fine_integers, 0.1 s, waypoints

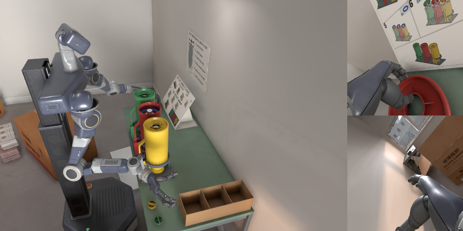R 422 -512 930, 95 -32 -1, -32 -94 -6, 96, tips 16 -26 115, 21 120 115, 4 120 116, -12 121 113, -28 116 94. L 561 619 649, 13 9 -99, -81 -57 -16, 39, tips 14 -20 124, 24 -73 125, 5 -74 125, -10 -40 61, -21 -40 55. Base. Camera 218 -1157 1779, 23 79 -57, 96 -26 2
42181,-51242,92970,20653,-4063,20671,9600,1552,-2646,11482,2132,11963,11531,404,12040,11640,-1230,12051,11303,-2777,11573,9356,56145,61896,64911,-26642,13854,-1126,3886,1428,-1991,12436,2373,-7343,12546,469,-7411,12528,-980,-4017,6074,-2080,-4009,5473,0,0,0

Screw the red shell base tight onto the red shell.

42185,-51293,92961,20682,-4072,20623,9600,1546,-2661,11472,2129,11990,11492,407,12041,11635,-1226,12052,11299,-2793,11717,9272,56269,60826,71311,-26439,14142,-1184,2412,1965,-6269,10723,2101,-4870,11833,493,-5168,11717,-968,-4198,5594,-2119,-4107,5143,14,13,-4
